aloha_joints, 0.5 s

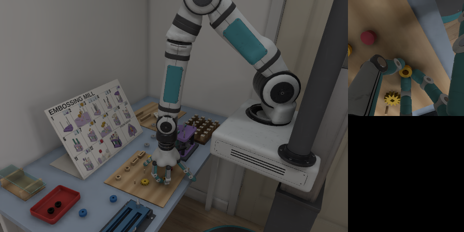R joints -31 40 135 2 6 -72, 345 176 23, -1 0 -100, -19 98 0, 17, tips 0 -17 147, 106 -35 135, 10 13 147, -10 13 147, -105 -34 136. Torso joints 721. Base. Camera -65 792 686, 47 -75 -46, -83 -55 5
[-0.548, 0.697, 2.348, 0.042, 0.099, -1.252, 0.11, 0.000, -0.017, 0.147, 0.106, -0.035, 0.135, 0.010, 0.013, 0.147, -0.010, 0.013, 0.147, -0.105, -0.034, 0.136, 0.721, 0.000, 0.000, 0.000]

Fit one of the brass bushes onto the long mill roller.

[-0.546, 0.648, 2.367, 0.033, 0.129, -1.245, 0.01, 0.000, -0.012, 0.144, 0.100, -0.032, 0.140, 0.008, 0.010, 0.145, -0.008, 0.010, 0.145, -0.099, -0.032, 0.140, 0.721, 0.000, 0.000, 0.000]
